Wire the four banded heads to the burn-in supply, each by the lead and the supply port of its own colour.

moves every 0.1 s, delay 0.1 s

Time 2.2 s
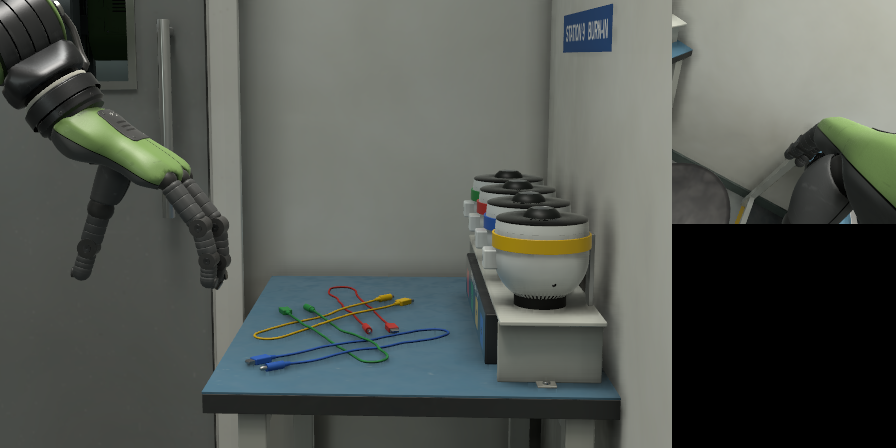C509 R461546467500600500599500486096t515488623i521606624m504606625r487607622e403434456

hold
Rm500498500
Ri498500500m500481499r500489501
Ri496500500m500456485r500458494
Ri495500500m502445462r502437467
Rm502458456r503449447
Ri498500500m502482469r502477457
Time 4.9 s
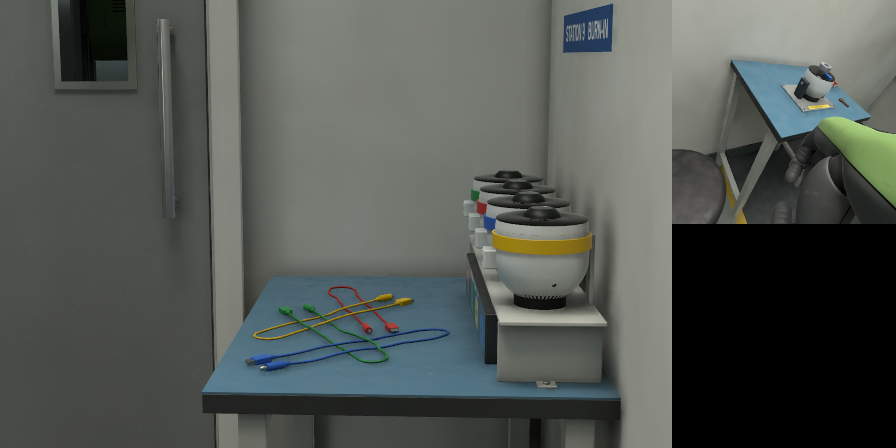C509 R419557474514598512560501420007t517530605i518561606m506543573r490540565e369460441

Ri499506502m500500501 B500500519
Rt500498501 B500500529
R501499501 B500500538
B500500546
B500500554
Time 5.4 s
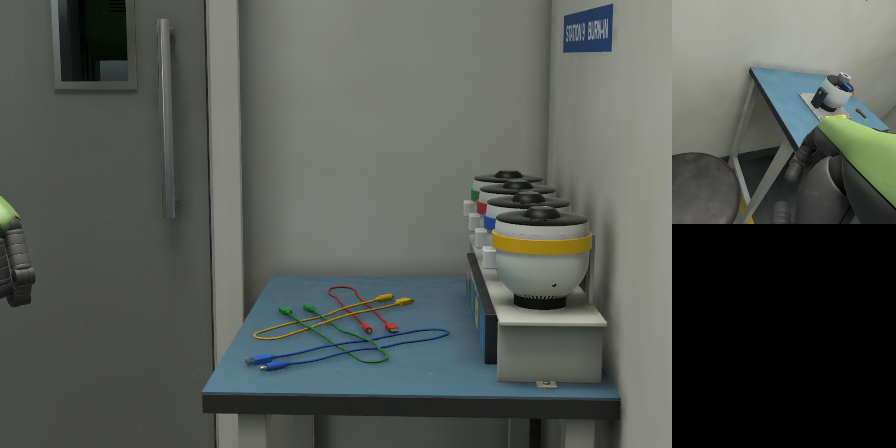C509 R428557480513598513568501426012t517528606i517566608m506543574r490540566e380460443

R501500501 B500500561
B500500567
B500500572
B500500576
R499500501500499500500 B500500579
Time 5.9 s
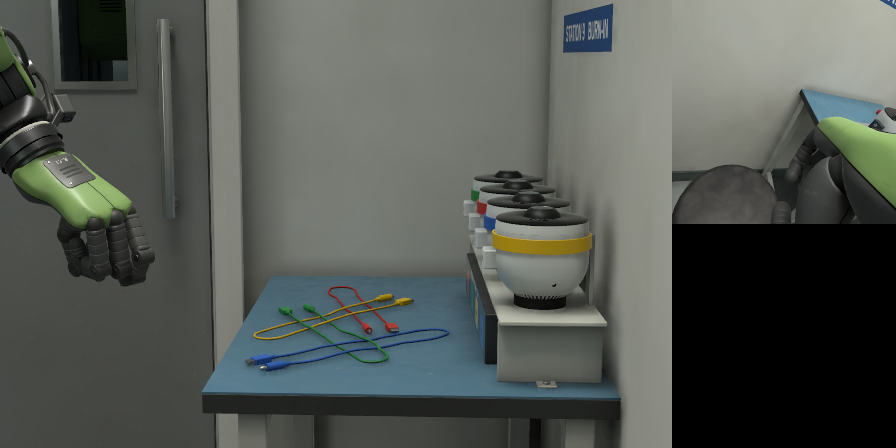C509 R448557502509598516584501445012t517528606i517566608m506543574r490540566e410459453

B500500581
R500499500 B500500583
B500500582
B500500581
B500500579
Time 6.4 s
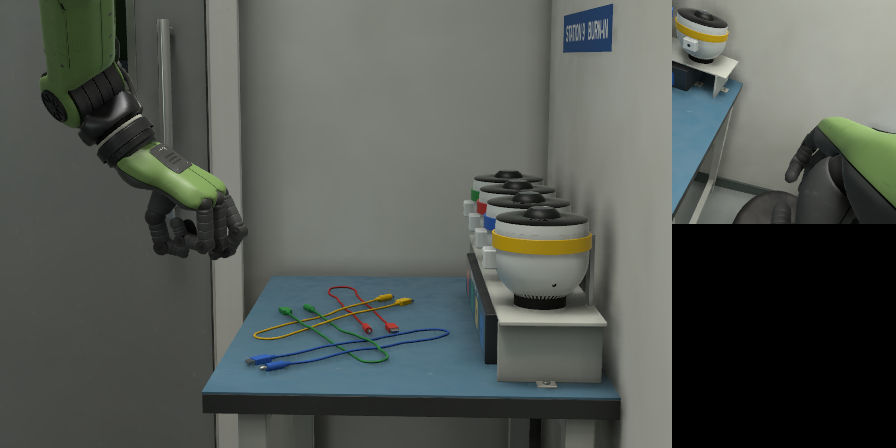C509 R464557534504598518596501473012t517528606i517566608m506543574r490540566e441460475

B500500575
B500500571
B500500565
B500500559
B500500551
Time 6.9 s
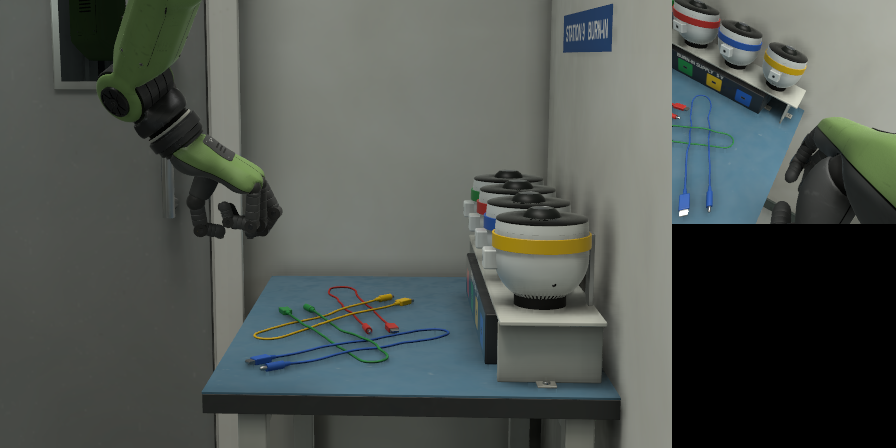C509 R469557565499598519600501500012t517528606i517566608m506543574r490540566e464460503

B500500543
R500500499 B500500535
B500500526
B500500516
R499500499500501500500 B500500507
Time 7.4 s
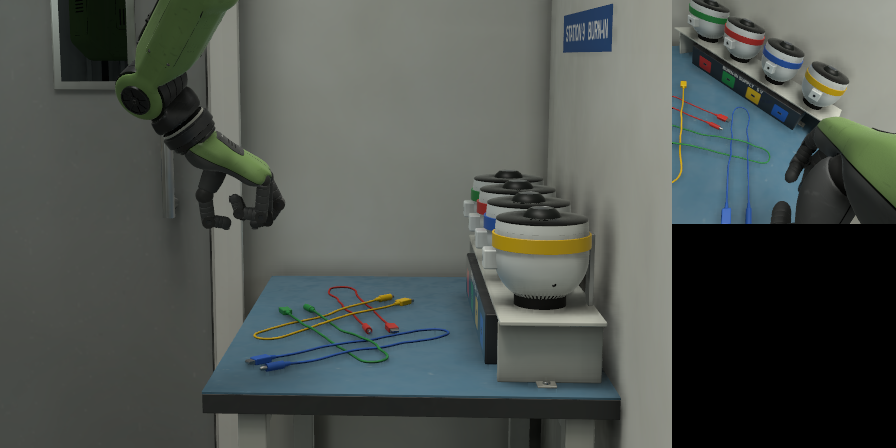C509 R469557580497598518599501514012t517528606i517566608m506543574r490540566e472460520

B503500507
B510500517
R501500502 B518500531
B525501543
B531502555
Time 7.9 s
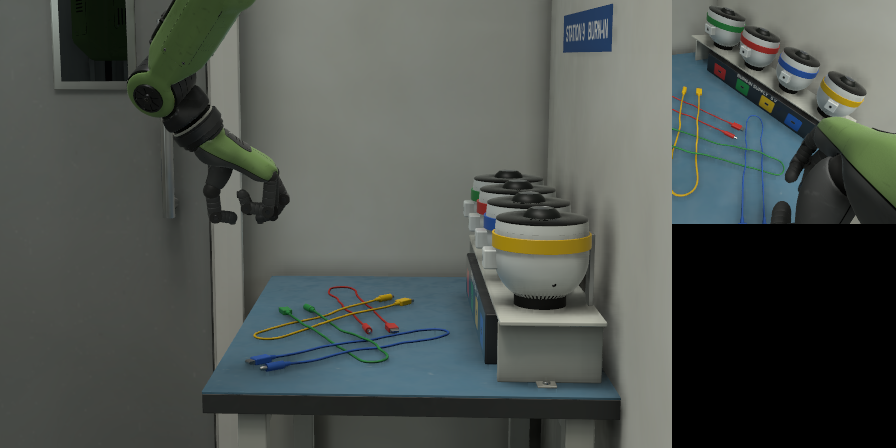C509 R471557592496598518598501519012t517528606i517566608m506543574r490540566e478460531

B535502564
B539502569
R499499501 B542503573
B543503577
R499500502 B543503576
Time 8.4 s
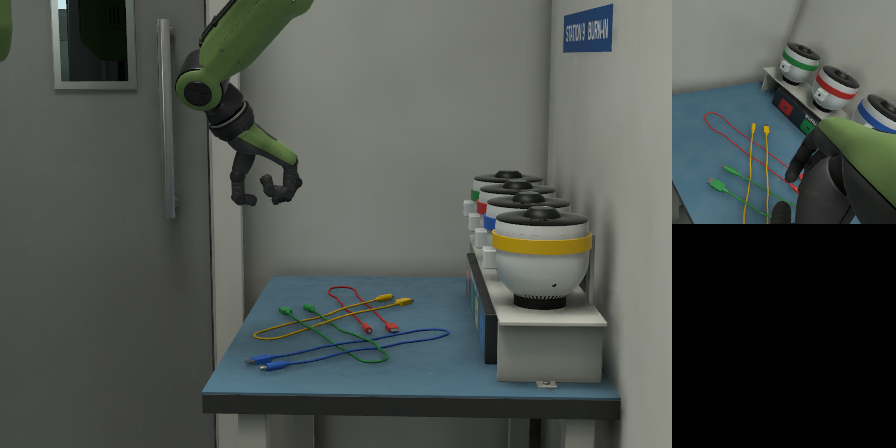C509 R472557639491598517590501544012t517528606i517566608m506543574r490540566e494459580

B541503572
R498499499500499500500 B539503567
B534502559
R500499498 B529502550
B522501540
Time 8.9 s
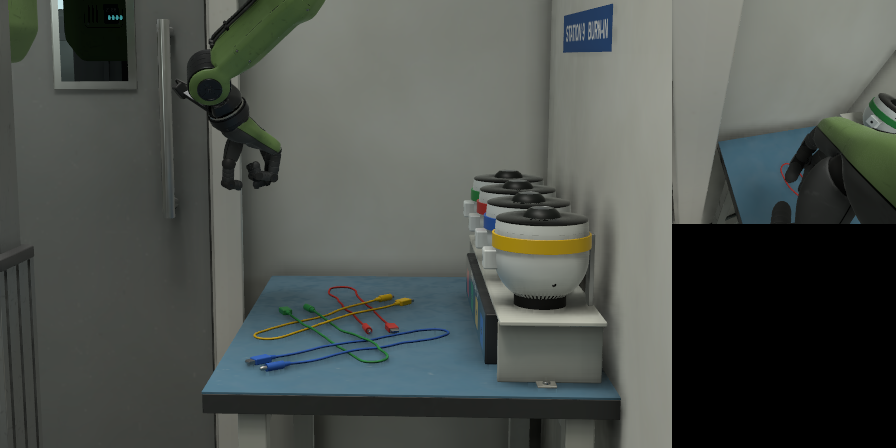C509 R461557685487598513576501565012t517528606i517566608m506543574r490540566e497459635

R500499498 B516501527
B508501513
R500499497501501500500
R501499497
hold
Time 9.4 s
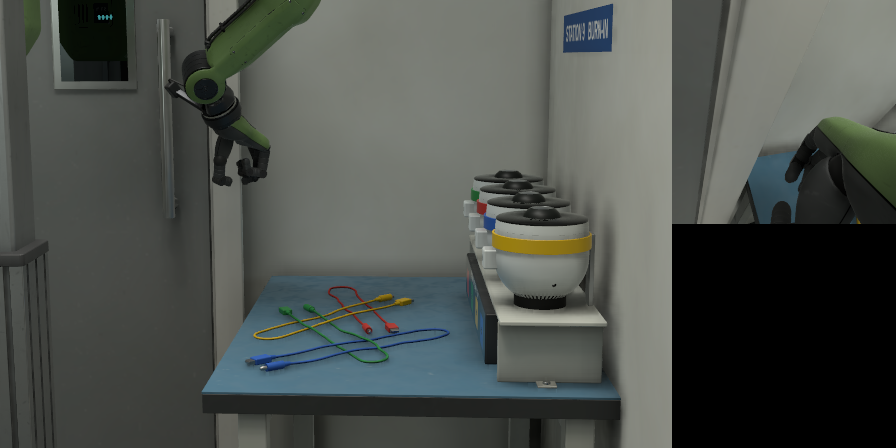C509 R457557697486598513572501570012t517528606i517566608m506543574r490540566e495460652

hold
hold
R509505498501506501500 B500500500
R520510493502513501500
R533516487504521502500
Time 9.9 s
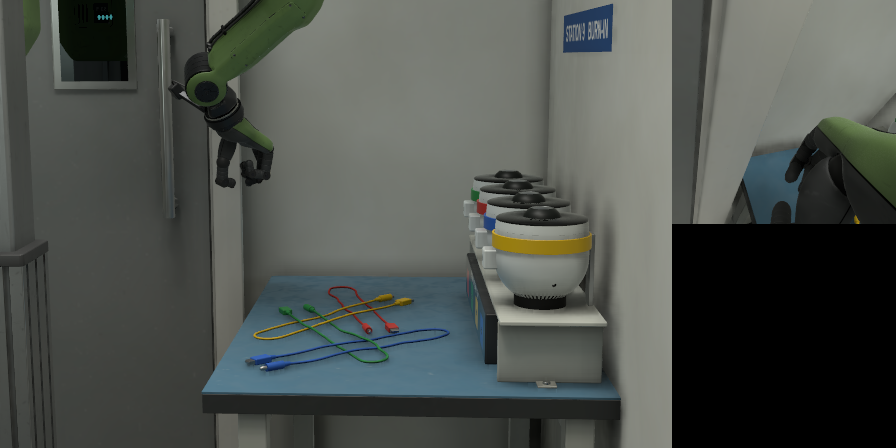C509 R459558696486598515576501565012t517528606i517566608m506543574r490540566e496462648

R542521484505527502500
R546523483506529502500
R546522483507529501500
R546522482508529501500
R544523480508529500500
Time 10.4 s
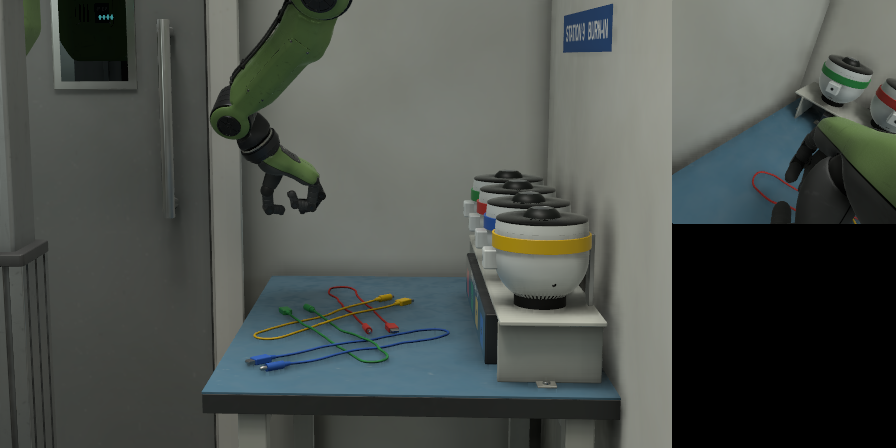C509 R483570688494595530598499521012t517528606i517566608m506543574r490540566e496475627

R544523481508529499500
R543524481508529498500
R542525482507529498500
R541525483507528497500
R537523484506526497500
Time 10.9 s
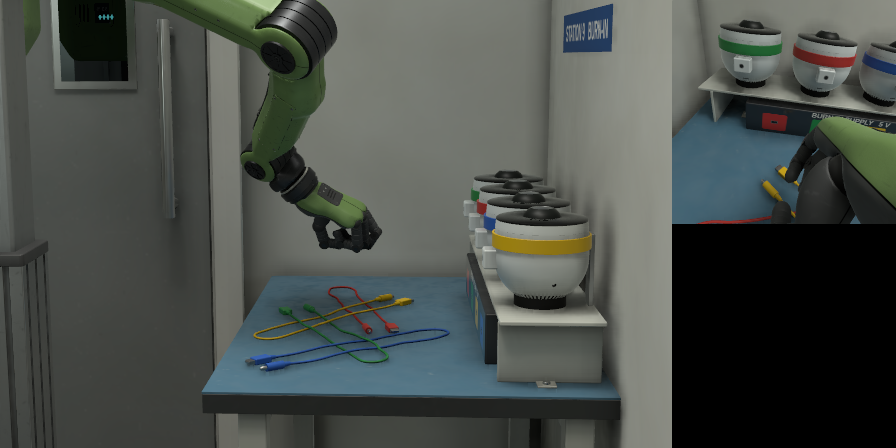C509 R507583679515590542595499468012t517528606i517566608m506543574r490540566e486495609

R530520486505522498500
R523517488504518498500
R518514491503514499500
R510508495502508499500
hold
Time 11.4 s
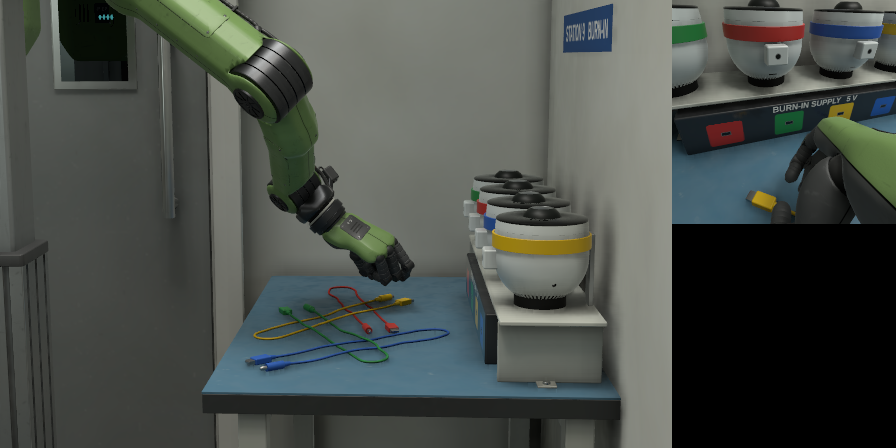C509 R521593672532586540578500437012t517528606i517566608m506543574r490540566e478510610

hold
hold
hold
R501509499498502501500
R501518497497504502500
R500520496497503503500
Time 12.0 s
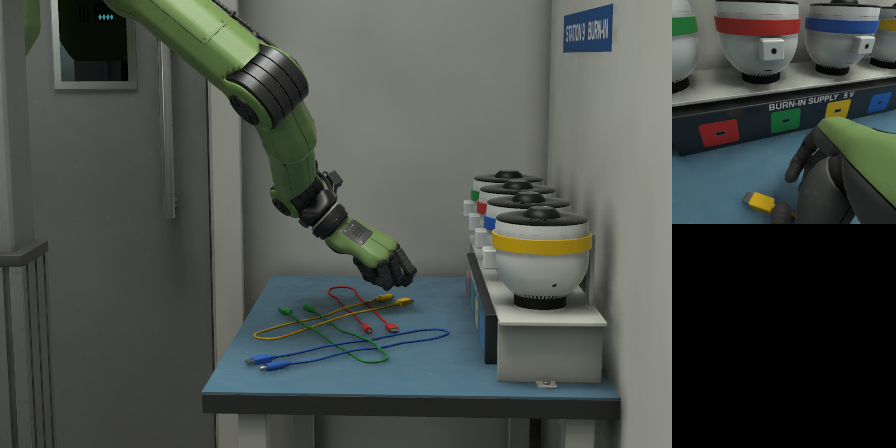C509 R522596672533586538576500435012t517528606i517566608m506543574r490540566e476512610

R500518496497502503500
R501514498497501502500
R501510500498501502500
R502506502499500501500
R503503504
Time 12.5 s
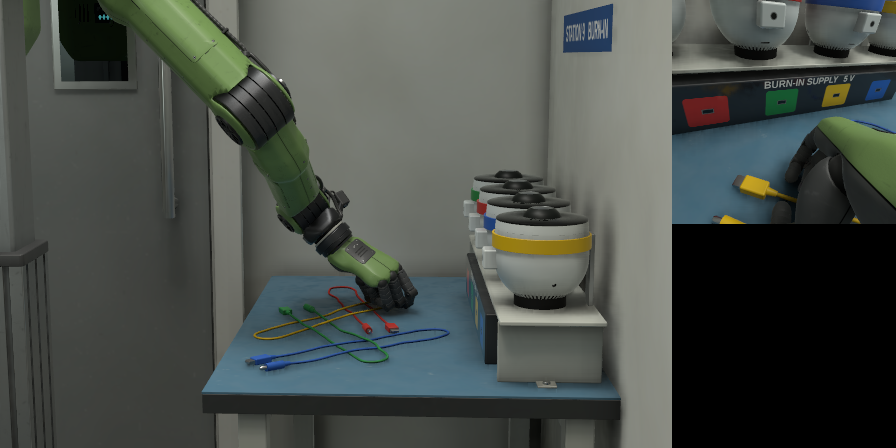C509 R522604670530589533574500433012t517528606i517566608m506543574r490540566e471519614

R507501508
R509500510
R508501508
R505502504
R503502502t501499501
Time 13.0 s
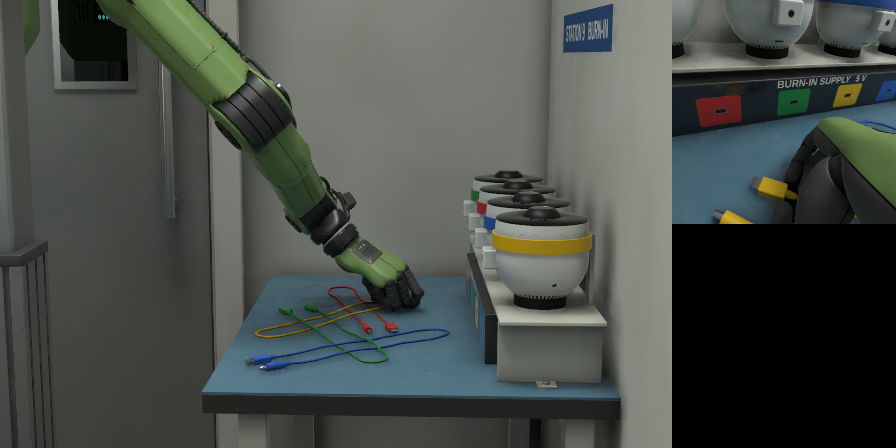C509 R525604674530589533574500433011t517528605i518566607m506543574r490540566e471521618

R503503501t501503501i500496500
Rt501504501
R502503501
Ri500496501
Ri500496501
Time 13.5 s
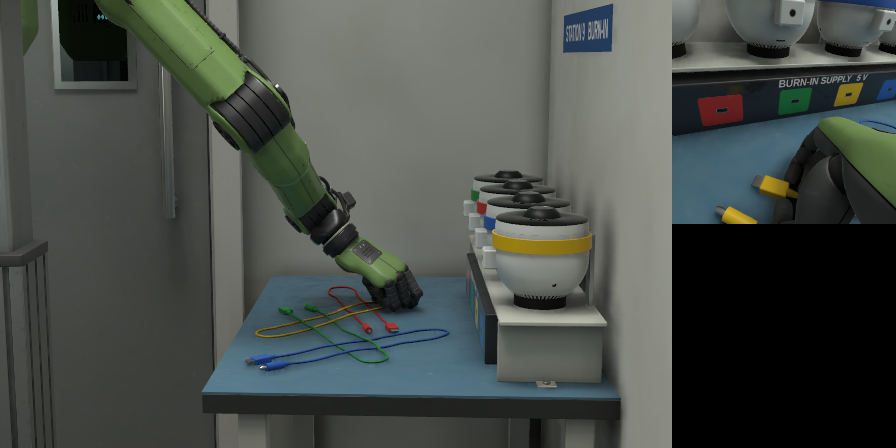C509 R525604674530589534574500433008t517531605i518563607m506543574r490540566e470522618

Rt500502501
Rt500503501i501496501
Rt500501500i500499500
Rt500505498i501495498m500500498r500500498
Rt501510496i502491496m500500497r500500497
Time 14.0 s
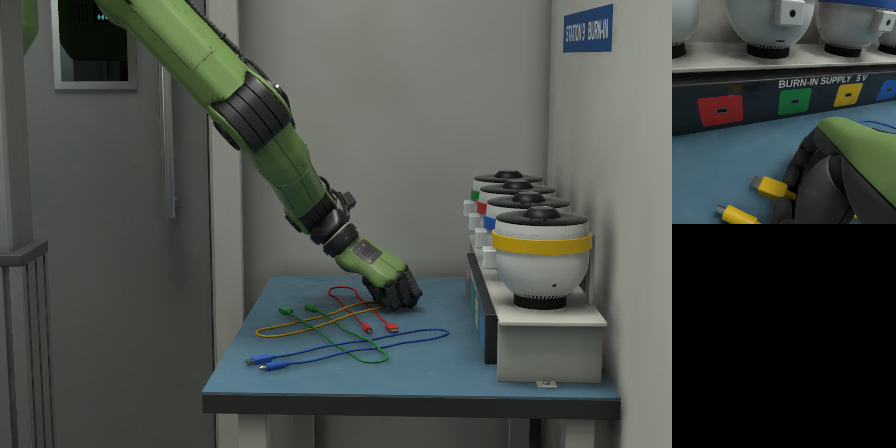C509 R525604674530589533574500433005t518532606i518560607m506543574r490540566e470522618

Rt501511496i502490496m500500497
R503500500m500500497r500500497
R503497500501500499500i501490495m500500497r500500497
R503492500502500498500t501511495i501489494m500500497
R501487499502500498500t501509496i501490495m500500497r500500497
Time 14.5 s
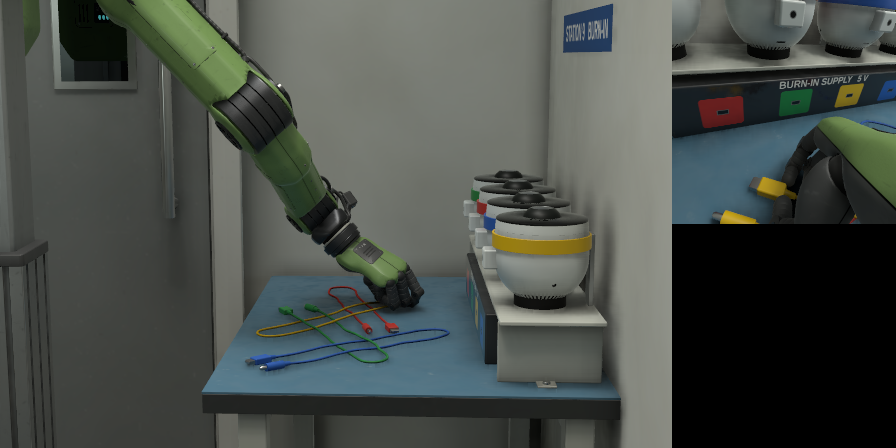C509 R526604674530589534574500433004t518533606i519560608m506544569r490540561e471521618

R499483499503499497500t500506497i500494497m500500497
R499481499503499497500t500505498i500495498m500500497r500501497
R500482500503499497500m500500497
R500484501503499497500m500501498r500501498
R500487500503499498500m500501498r500501498
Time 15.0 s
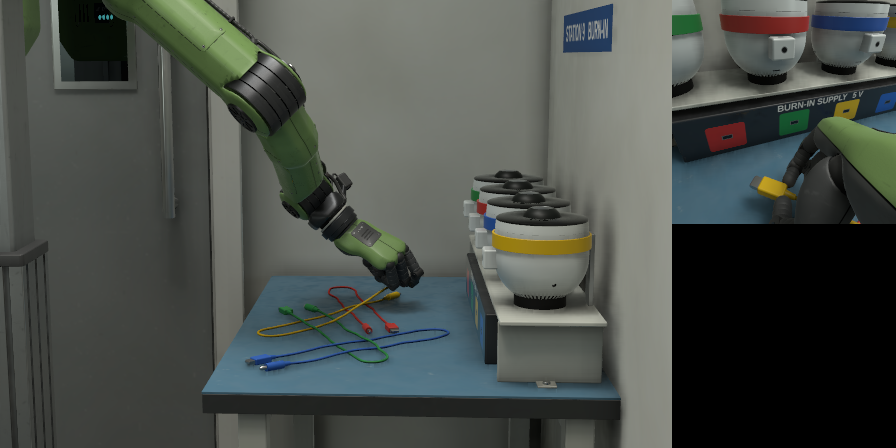C509 R526595674535585539575500434004t518533606i518560608m506544564r490541558e475515614

R500490500
R500495500501500499500
Rr500501500
R500500500
hold
R499499500
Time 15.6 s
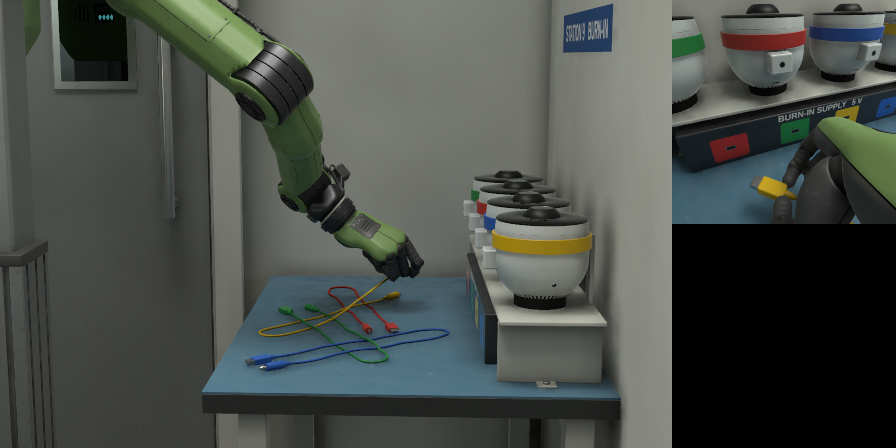C509 R526592675536583542576500435004t518533606i518560608m506545563r490543556e478511612

R498497502498502499500
R495494505496504499500
R489492511494505499500
R485491514492506500500
R485492513492506501500
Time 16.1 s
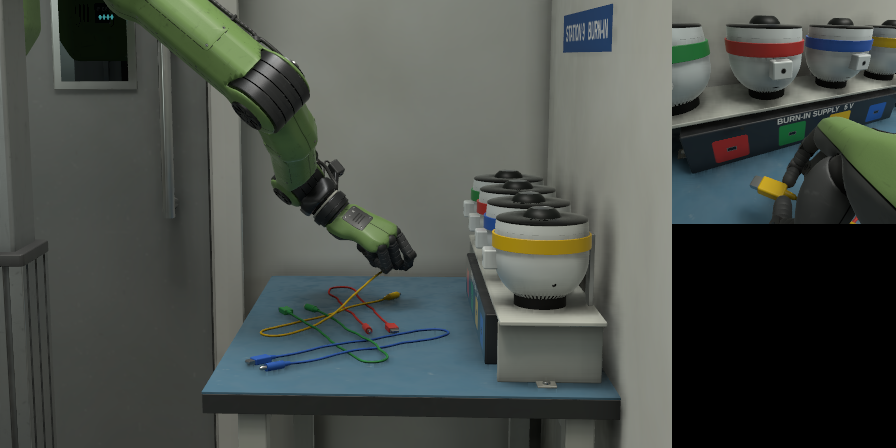C509 R523589677539586534572494431004t518533606i518560608m506545563r490543556e476514615

R489494510494504501500
R494497505
hold
R500500499500500500500
hold
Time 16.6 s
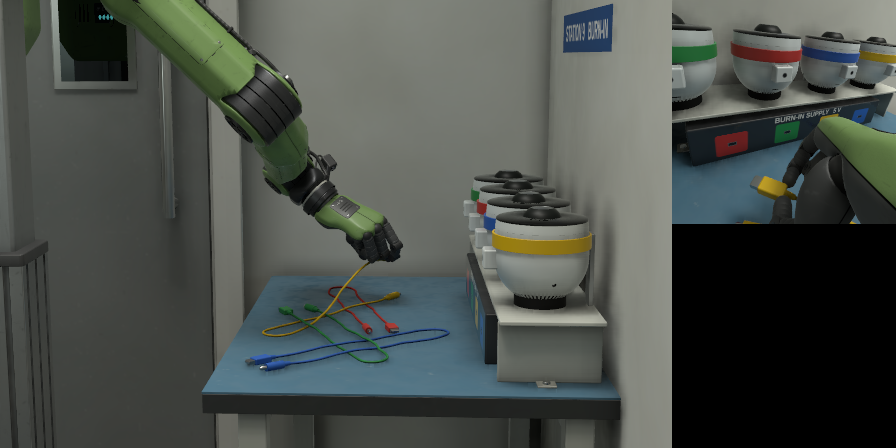C509 R519587680539588526568491428004t518533606i518560608m506545563r490543556e474519620

R500500500
B500500499
B500500491
B500500475
R500500499 B500500457
R500500498 B500500443
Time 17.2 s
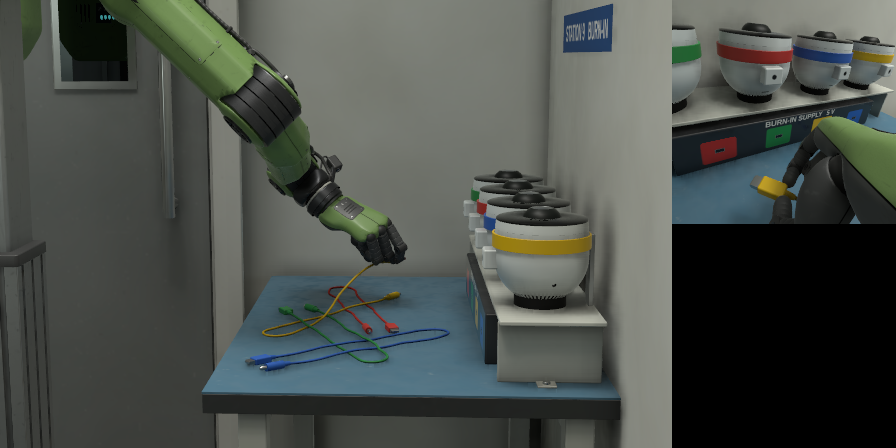C509 R522587673541588524565490424004t518533606i518560608m506545563r490543556e474519617

R500500498 B500500435
R500500499 B500500433
B500500435
B500500443
B500500456
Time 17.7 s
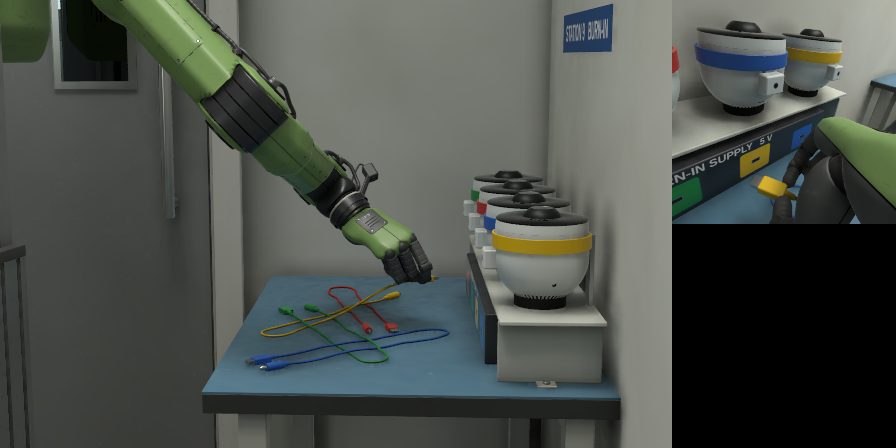C509 R530587635545588514545490411004t518533606i518560608m506545563r490543556e470519592

B500500472
R500499501
R500499502
R500499502
hold
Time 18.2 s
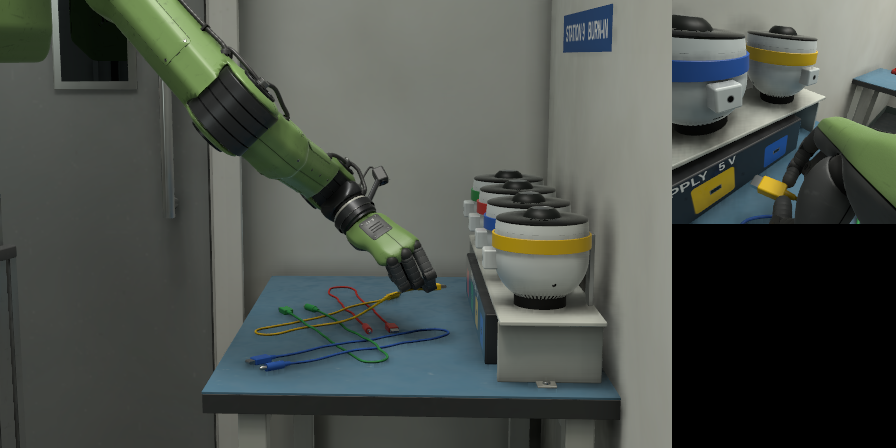C509 R531587624546588510539491408004t518533606i518560608m506545563r490543556e468519583

hold
R500500500500501500500
R504504503501505500500
R508509507503511500500
R511515512504518501500
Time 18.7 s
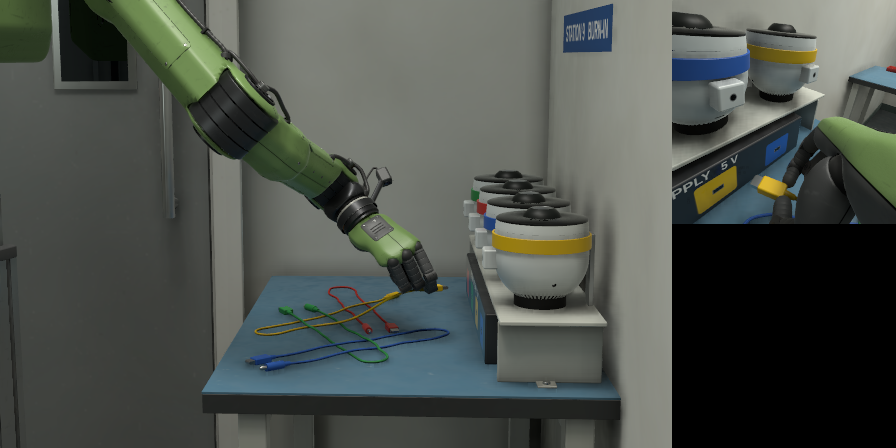C509 R532588625546588509534492406004t518533606i518560608m506545563r490543556e467520585

R513519514505522502500
R512518513504521502500i501494497
R509514509503517502500t500507497i501493496
R506510505502513502500t500508497i501492496
R505507502501509502500t500507497i501493496m500501500
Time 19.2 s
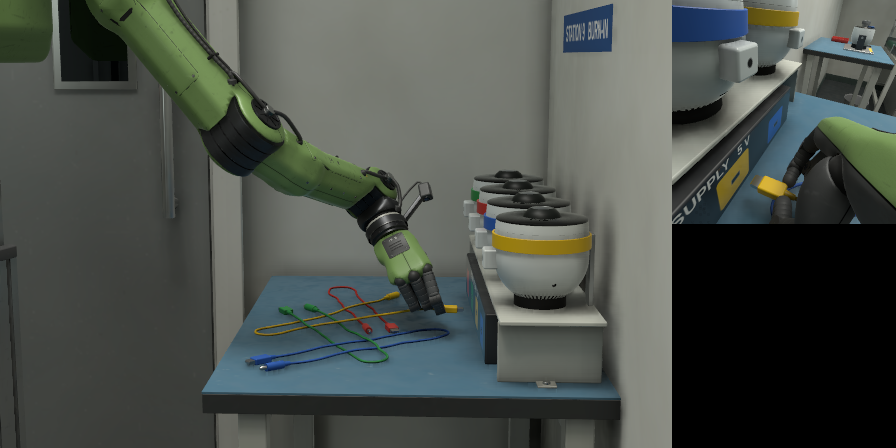C509 R538597631545589499500499400004t518533606i518559608m506545563r490543556e468528607

R503503501t500505498i501495497
R501501501500501500500
Rt500503499i500498500
Rt501503499i501497500
Rt500501502i500498503m500498512r500497510
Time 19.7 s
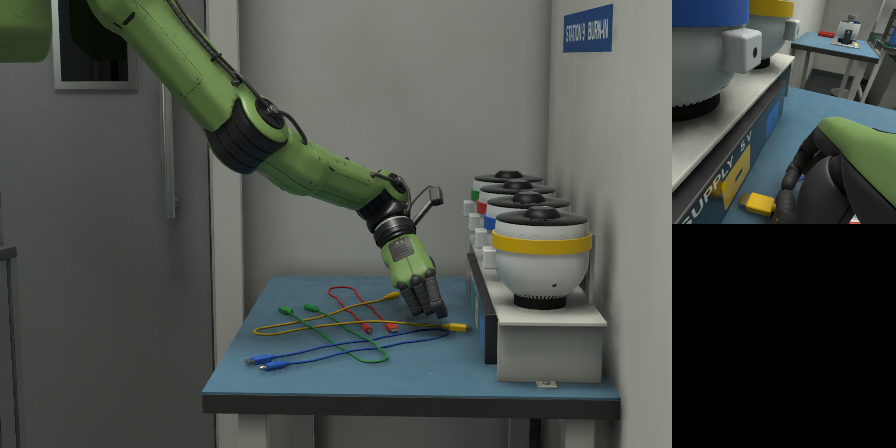C509 R539598631543590497494500400000t518539604i519554605m506545563r490543556e469528614

Rt500501502i500498502
R499499500t500502502
R495494500500499499500t500504501i500498500
R493491501499499498500t500503498i500496498m500501500r500501500
R495494500m500500497r500500497
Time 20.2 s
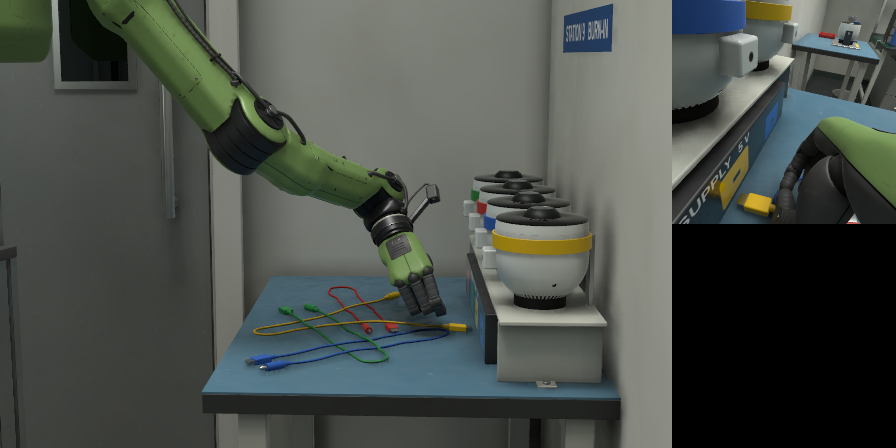C509 R538597632544590497495499400000t518541607i519553608m506543574r490540566e469528612

Ri501496498
Rt501502499m500500497r500500497
Ri500498499m500500498
Rt500498500i499503500m500500499
R499499500t500492501i499511500m500500502r500500502
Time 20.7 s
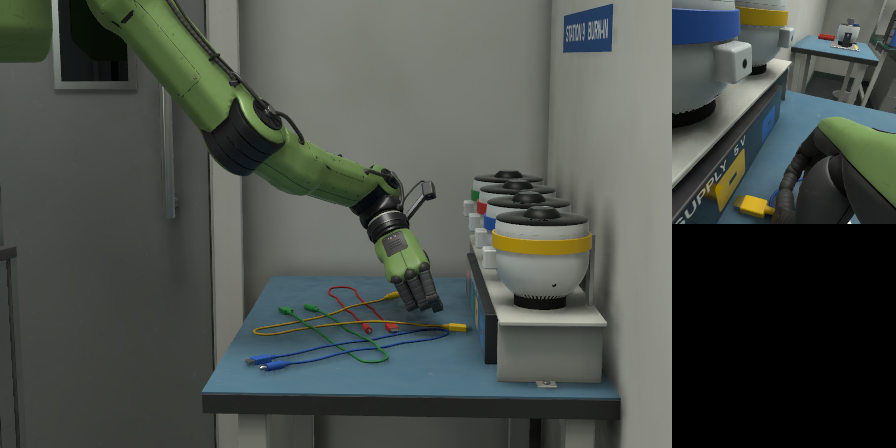C509 R537596632545589497495499400000t518540606i519551608m506544570r490540562e468528611

R498497501t499488500i498515500m500499503r500500504
R497494501499500499500t500489500m500500502
R494490500m500500502
R490487499498500499500
R484485499498500498500t500499500
